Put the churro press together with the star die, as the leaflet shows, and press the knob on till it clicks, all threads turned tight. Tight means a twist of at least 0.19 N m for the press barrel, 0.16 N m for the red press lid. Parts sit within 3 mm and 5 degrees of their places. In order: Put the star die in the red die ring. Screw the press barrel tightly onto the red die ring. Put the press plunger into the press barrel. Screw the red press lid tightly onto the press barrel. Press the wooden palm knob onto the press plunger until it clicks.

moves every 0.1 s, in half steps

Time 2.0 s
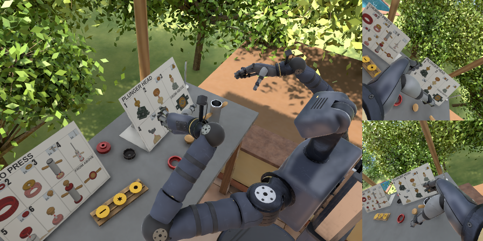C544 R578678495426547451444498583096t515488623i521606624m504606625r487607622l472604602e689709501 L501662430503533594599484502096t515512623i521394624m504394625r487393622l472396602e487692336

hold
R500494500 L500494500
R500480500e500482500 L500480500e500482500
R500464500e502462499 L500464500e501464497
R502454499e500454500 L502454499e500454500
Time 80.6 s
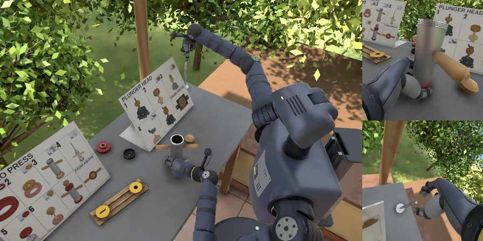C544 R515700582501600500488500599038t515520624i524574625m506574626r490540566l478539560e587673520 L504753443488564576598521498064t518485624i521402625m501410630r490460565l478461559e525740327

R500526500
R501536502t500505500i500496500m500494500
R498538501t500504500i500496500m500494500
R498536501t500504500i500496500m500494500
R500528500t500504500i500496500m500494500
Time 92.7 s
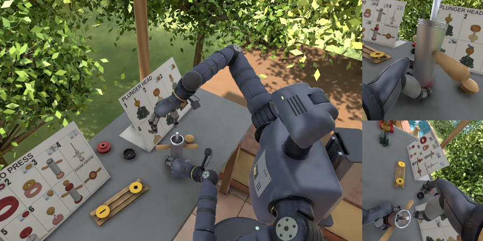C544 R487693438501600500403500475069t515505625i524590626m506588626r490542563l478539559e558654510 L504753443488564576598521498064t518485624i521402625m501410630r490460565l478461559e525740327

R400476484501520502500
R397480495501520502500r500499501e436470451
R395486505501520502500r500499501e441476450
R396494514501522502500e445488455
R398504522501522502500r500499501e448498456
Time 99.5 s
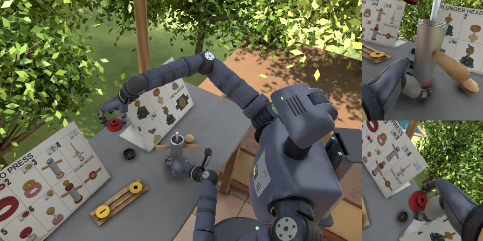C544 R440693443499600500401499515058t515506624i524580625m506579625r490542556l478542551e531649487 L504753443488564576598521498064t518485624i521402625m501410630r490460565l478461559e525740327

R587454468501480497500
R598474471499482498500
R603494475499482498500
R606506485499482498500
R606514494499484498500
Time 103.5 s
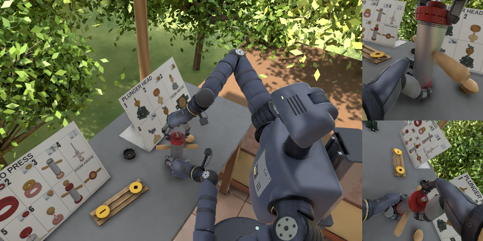C544 R502712443500600500400500497057t513507624i524580625m506578625r490542556l478542551e566662515 L504753443488564576598521498064t518485624i521402625m501410630r490460565l478461559e525740327

R502502499501584497500
R502504499499600498500e405440440
R504504498500606500500 Li501500500
R504502498502608499500e410442419
R504504498501608497500e428432412
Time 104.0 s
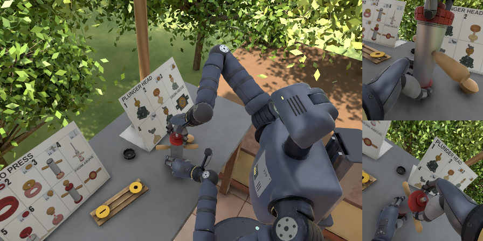C544 R503712443500600500436500577057t515507624i524580625m506578625r490543556l478542551e543648499 L504753443488564576598521498064t518485624i521402625m501410630r490460565l478461559e525740327

R504504498501608497500e451424411
R504502498501608497500e462444423
R501502497499608498500
R499502498500608500500e471498464
R501502497500608500500
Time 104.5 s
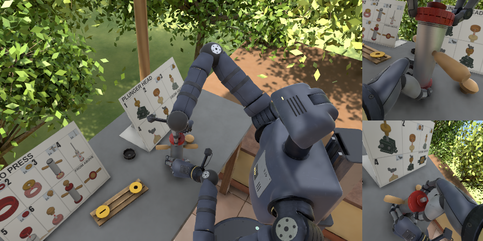C544 R504712443500600500531500595057t515507624i524580625m506578625r490543556l478542551e533638481 L504753443488564576598521498064t518485624i521402625m501410630r490460565l478461559e525740327

R500502496500608500500
R499502498497608499500e496512505
R497502499497608499500e503518521
R497502499498608501500
R497502499500608500500
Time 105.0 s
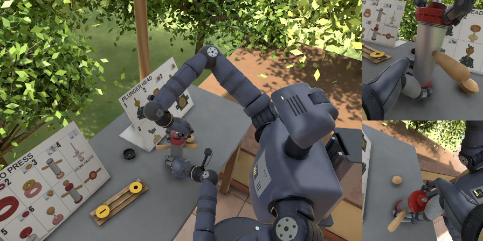C544 R503712441500600500597500524057t515507624i524580625m506578625r490543556l478542551e532641484 L504753443488564576598521498064t518485624i521402625m501411630r490460565l478461559e525740327

R497502499500608500500
R498502501498608501500e544540567
R498502501498608501500t504524498i498488499e556548577
R497502504498608501500e566538571
R496502502498608501500e574540569
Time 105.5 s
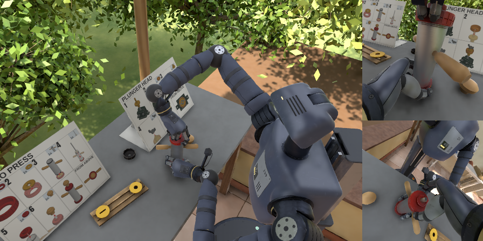C544 R503713441499600500572501430057t515507625i524580625m506578625r490543556l478542551e544650500 L504753443488564576598521498064t518485624i521402625m501411630r490460565l478461559e525740327

R499502503498608501500
R499502503498604501500e583536555
R499502503500586500500
R499502503500562500500
R500502500498534501500
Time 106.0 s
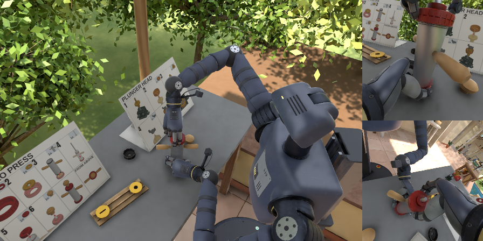C544 R502713441500600501496500400057t515507625i523580625m506578625r490543556l478542551e562657512 L504753443488564576598521498064t518485624i521402625m501411630r490460565l478461559e525740327

hold
hold
R502502499502498499500t502518499i499491499m500491498
R503502501502490499500t501506500i500497500m500497500
R503502501500476500500t500499500i500501500m500501500
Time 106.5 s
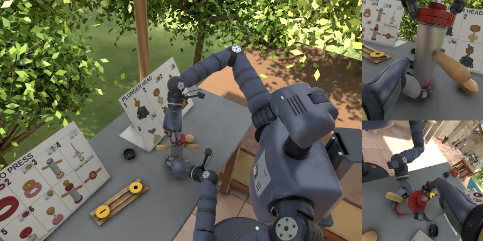C544 R502713441499600500494500400058t515506625i523581626m506578625r490543556l478542551e563657512 L504753443488564576598521498064t518485624i521402625m501411630r490460565l478461559e525740327

R503502501500458500500t500498500i500502500m500502500
R503502501502434499500t500497500i500503500m500503500
R504502498502416499500t500496500i500504500m500504500
R502502499500406500500t500496500i500508500m501510500r500499502l501498502
R502500499500402500500t501500500i500506500m501510500r500498506l500499503
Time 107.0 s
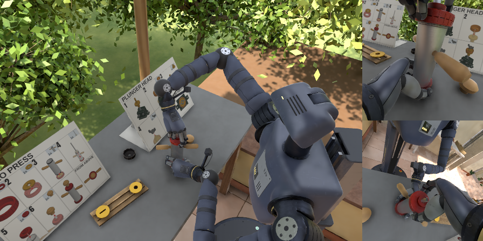C544 R503713441499600500556501417070t515501625i523587626m506586625r490542557l478541552e549656506 L504753443488564576598521498064t518485624i521402625m501411630r490460565l478461559e525740327

R500500500502400499500t500501500m501506500r500499504l500498506e430488447
R501500502502398499500t500502500m500501500
R501500502502398499500m500499500r500500502l500500503
R501500502502400499500l501500502e453490453
R499500503502400499500r500500502e466468450
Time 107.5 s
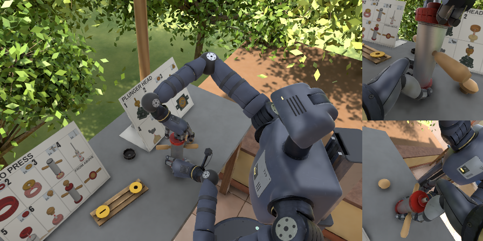C544 R503713442500600499600500498073t515503625i523590626m506591625r490541562l478539558e533654492 L504753443488564576598521498064t518485624i521402625m501411630r490460565l478461559e525740327

R498498501500400500500r500500502e478448448
R500498500501400502500r500500502l500500501e490442453
R499500503501400502500r500500502e499452464
R499500503502400499500e507454471
R498500501502400499500r500499501e513464486
